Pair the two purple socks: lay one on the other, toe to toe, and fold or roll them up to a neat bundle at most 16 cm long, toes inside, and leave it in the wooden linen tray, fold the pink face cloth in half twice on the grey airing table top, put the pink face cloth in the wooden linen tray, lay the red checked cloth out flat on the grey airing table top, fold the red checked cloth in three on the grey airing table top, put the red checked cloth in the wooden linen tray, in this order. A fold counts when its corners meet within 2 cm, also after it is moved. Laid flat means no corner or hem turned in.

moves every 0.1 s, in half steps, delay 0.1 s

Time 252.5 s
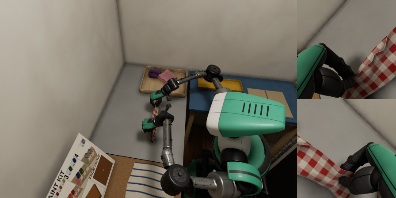C547 R509740467501600499401501512000t515540624i525550625m507552627r490542556l478542551e606705508 L498742419502600498592498461000t515463624i522449626m507451626r490458556l478458551e523687323

L496490504502504500500
R500500500
hold
L500500500
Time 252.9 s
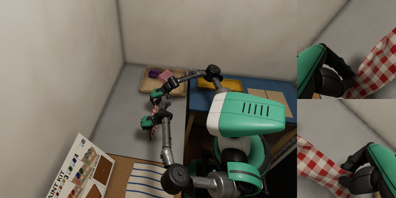C547 R509738468501600499401501515000t515540624i525550625m507552627r490543556l478542551e605704508 L497740420502600499591498458000t515463624i521449626m507451626r490458556l478458551e523687324

hold
hold
hold
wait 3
R506500506500508498500 L497498514500508500500
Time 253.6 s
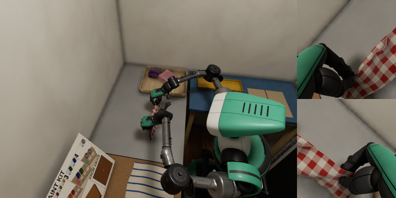C547 R509738468501600499401501515000t515540624i525550625m507552627r490543556l478542551e605704508 L497740420502600499591498458000t515463624i521449626m507451626r490458556l478458551e523687324

R515498511500518498500 L492498529500516500500
R519496515500524500500 L487498539498522498500r500499500
R521496517500526498500 L485496543500526498500
R522496521500528498500 L485496547500530498500
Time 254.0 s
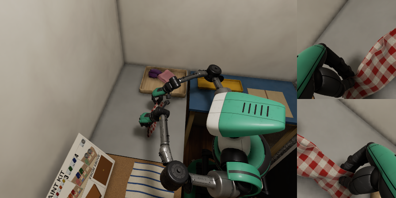C547 R512738470502600499404502528000t515540624i525550625m507552627r490543556l478542551e607705508 L495740426503600498585497447000t515463624i521449626m507451626r490457556l478458551e523688328

R524496520500530498500 L483496549500530500500
R523496518500530498500 L484494551500530500500e501510542
R524496520500530498500 L484496551500530498500e503512544
R525496520500530498500 L483496549500530498500e503516548
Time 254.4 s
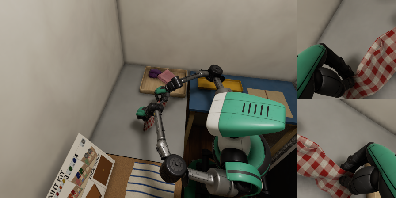C547 R517737475503600498413503549000t515540624i525550625m507552627r490543556l478542551e609705509 L491739437503600496571495429000t515463624i521449626m507451626r490457556l478458551e523691336

R525496520500530498500 L483496549500532500500
R523496518498530498500 L484494551500532500500
R521494519498530498500 L484494551500530500500
R521494519500530498500 L485496547500528500500
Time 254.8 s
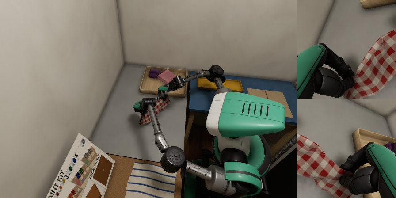C547 R523736479503600496426505567000t515540624i525550625m507552627r490543556l478542551e611705509 L487738448504600495552494415000t515463624i521449626m507451626r490457556l478458551e524696348

R521496517500526498500 L485496543500526500500
R519498513500522498500 L487496537500522500500
R515498511500516498500 L490498527500516500500
R507498508500510498500 L495500512500510500500
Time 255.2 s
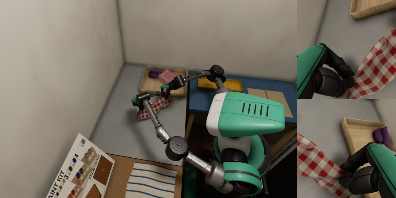C547 R527736482503600495440506580000t515540624i525550625m507552627r490543556l478542551e612705509 L484738457503600494536493407000t515463624i521449626m507451626r490457556l478458551e530699363

R502498502 L498498504
R500498498500500500500 L500498500500500502500
hold
hold
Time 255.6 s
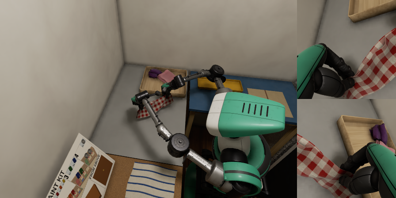C547 R527735483503600495442506581000t515540624i525550625m507552627r490543556l478542551e612705509 L484738458503600493534493406000t515463624i521449626m507451626r490457556l478458551e533699368

hold
R500500498 L498500498
L498500496 B500500499
R498500496 L498498494 B500500498
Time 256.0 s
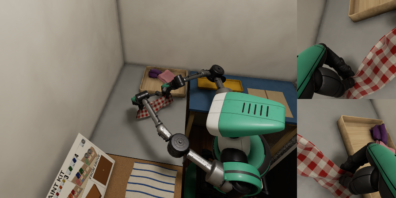C547 R527735483503600495442506581000t515540624i525550625m507552627r490543556l478542551e612705509 L484738458503600493534493406000t515463624i521449626m507451626r490457556l478458551e533699367

R496500494500498500500 L498498494500498500500 B500500497
R496500494 L497498492 B500500496
R493498492500498500500 L495500490500498500500 B500500495
R491498491500498500500e490490501 L493500486500498500500 B500500494
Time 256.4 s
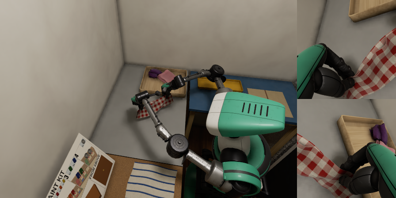C547 R527736483503600495442506581000t515540624i525550625m507552627r490543556l478542551e612705509 L484737458503600494534493406000t515463624i521449626m507451626r490457556l478458551e531699367

R491500489500496500500 L493500484500498500500 B501500494
R489498489 L493498482500496500500 B501500493
R487500487500496500500 L491500481 B500500491
R487500485500496500500 L491500481500496500500 B500500490
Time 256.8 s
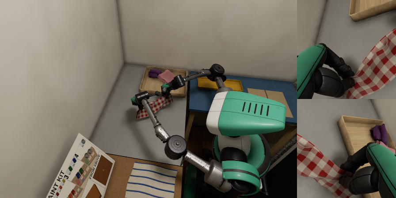C547 R527735483504600495442506581000t515540624i525550625m507552627r490543556l478542551e612703509 L484738458503600494534493406000t515463624i521449626m507451626r490457556l478458551e528699365

R487498485500496500500 L490498479500496500500 B500499490
R485498483500496500500 L490498475500496500500 B501499489
R483500481500494500500 L488498475500496498500 B501500488
R480500479500494500500 L486500473500494498500 B501500487
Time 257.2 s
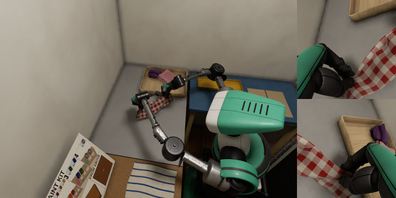C547 R527735483504600495442506581000t515540624i525550625m507552627r490543556l478542551e612703509 L484737458503600494534493406000t515463624i521449626m507451626r490457556l478458551e525699363

R480498479500494500500 L486500469500494500500e486492469 B500500486
R480498477500494502500 L486498467500494500500 B500500485
R480498477500494502500e476488496 L486498467500494500500 B500500485
R478498475500494500500e476488496 L483498465500494500500 B501499484
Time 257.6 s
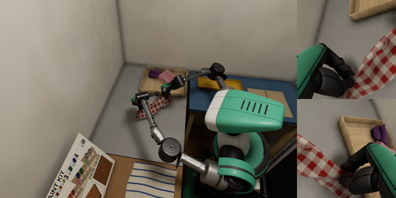C547 R527735482503600495441506581000t515540624i525550625m507552627r490543556l478542551e612702509 L484737457503600494534493406000t515463624i521449626m507451626r490457556l478458551e522698361

R476500474498494500500e472490494 L481500463500494500500 B501499483
R476500474498494500500e472490494 L481498463500492500500 B501500482
R476500472500492500500 L481500461498492500500 B501500482
R474498470500492502500 L481498457498492500500 B501500481
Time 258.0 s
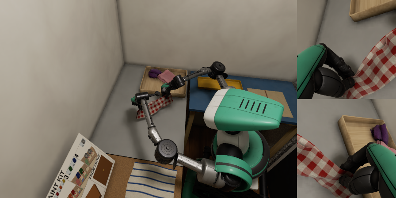C547 R527736483504600494442507581000t515540624i525550625m507552627r490543556l478542551e612699509 L484738457503600494535493406000t515463624i521449626m507451626r490457556l478458551e517698359

R472498470500492502500 L479500457500492500500 B500500481
R472498470500492500500 L479500457500492500500 B500500480
R472498468500492500500 L481498455500492498500 B501499479
R472500468500490500500 L479498455500492498500e491494459 B501499478
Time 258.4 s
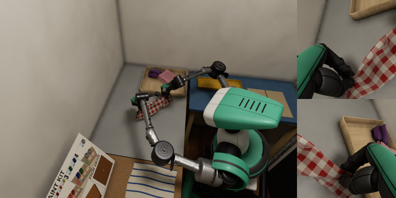C547 R527735482503600495442506581000t515540624i525550625m507552627r490543556l478542551e613697509 L484737457503600494535493406000t515463624i521449626m507451626r490457556l478458551e512699357

R470502468500490500500 L477500456500492500500 B501499478
R470500466500492500500 L479498453500492500500 B501500478
R469498464500492502500e465490488 L476498450500490500500 B501500478
R467498462500490502500e467488488 L474500448498490500500 B501500477
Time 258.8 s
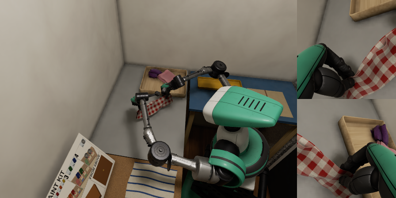C547 R527736482504600495442507581000t515540624i525550625m507552627r490543556l478542551e613697508 L483738457503600494534493406000t515463624i521449626m507451626r490457556l478458551e509698356

R467498462500490500500 L476498450498490500500 B501499476
R467500464500490500500 L477498452500490500500 B501499476
R467500464500490500500 L476500450500490500500 B501500476
R467498462500490500500 L476500448500492500500 B501500476
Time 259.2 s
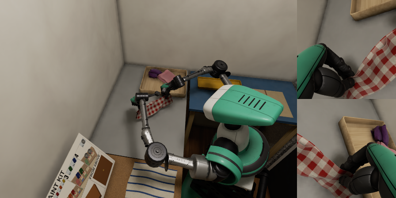C547 R526735482504600495441506581000t515540624i525550625m507552627r490543556l478542551e614694507 L483738457503600494535493407000t515463624i521449626m507451626r490457556l478458551e504698355

R467498460500490502500 L474498446500492500500 B501500475
R467498462500490502500 L474498446500490500500e497496452 B501499475
R467500464500490500500e465490484 L476498448498490498500 B501499475
R465500462500490500500 L476498448498490498500 B501499475
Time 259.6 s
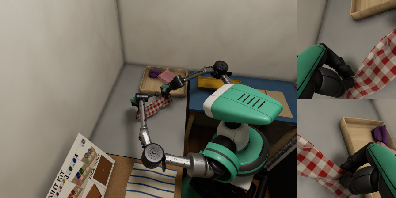C547 R526736482504600495441506581000t515540624i525550625m507552627r490543556l478542551e615693505 L483737457503600493535493406000t515463624i521449626m507451626r490457556l478458551e501698354

R465498460500490502500 L476500446500490500500 B501500475
R465500460500490500500 L474500444500490500500 B501500475
R465498460500490500500 L474500446500490500500 B501500475
R465498460498490500500 L476500448500490500500 B501499474
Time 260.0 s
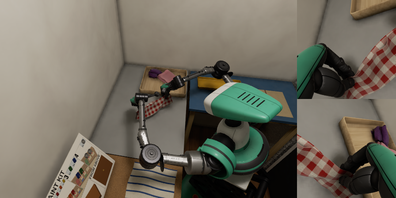C547 R526735482504600495441506581000t515540624i525550625m507552627r490543556l478542551e615693503 L483737456503600494535493407000t515463624i521449626m507451626r490457556l478458551e499699353

R467498462498490502500e467492482 L476498448500490500500 B501499474
R467500462500490502500 L474498448498490500500 B501499475
R467498462500490500500 L474498446498490500500e505496452 B501500476
R465500460500490500500 L474500446500490500500 B501500476
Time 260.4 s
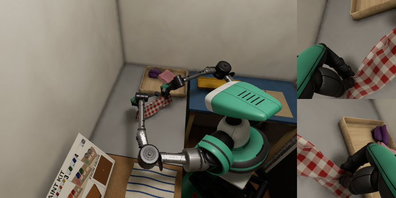C547 R526735482503600495441506581000t515540624i525550625m507552627r490543556l478542551e617692501 L483738456503600493535493407000t515463624i521449626m507451626r490457556l478458551e497700354

R465500460500490500500 L476498448500490500500 B501500475
R467498462500490502500 L476500450500490500500 B501499475
R469498464500490502500 L476498450500490500500 B501499476
R469500464500490500500 L478500449500490498500 B501500477
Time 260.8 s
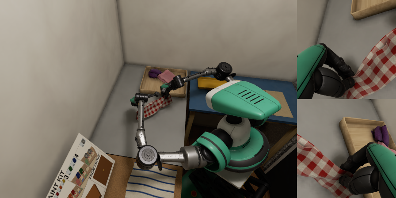C547 R526735482503600495441506581000t515540624i525550625m507552627r490543556l478542551e618692498 L483738456503600494535493407000t515463624i521449626m507451626r490457556l478458551e495701353

R467500464500490500500 L478500449500492498500 B501500477
R467498464500490500500e471492480 L476500450498492500500 B501500477
R470498466500492502500 L477498454498492500500 B501499478
R472498466500492502500 L479498455500492500500 B501499478
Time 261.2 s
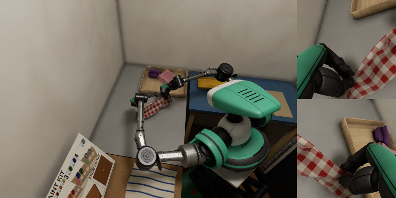C547 R525735481504600495441506580000t515540624i525550625m507552627r490543556l478542551e619692495 L482738456503600493535493407000t515463624i521449626m507451626r490457556l478458551e495703353

R472500466500490500500 L481500453500490500500 B500499478
R472500468500490500500 L479500455500490500500 B500500479
R474500468500492500500 L479498455500492500500 B501500480
R474498470500492500500 L481500457500492500500 B501500480
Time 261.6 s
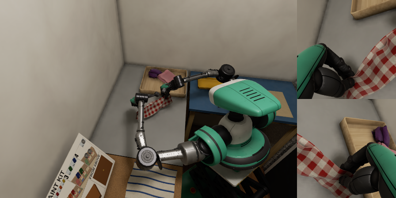C547 R526735481503600495440506580000t515540624i525550625m507552627r490543556l478542551e620692492 L483737456503600494536493407000t515463624i521449626m507451626r490457556l478458551e495704353

R474500472500492500500 L481500461498494500500 B501500481
R476500472500494502500 L481500461498494500500 B501500482
R476498472500494502500 L483498461500492500500 B501499482
R476498474500492500500e479494483 L483500463500492500500 B500499483
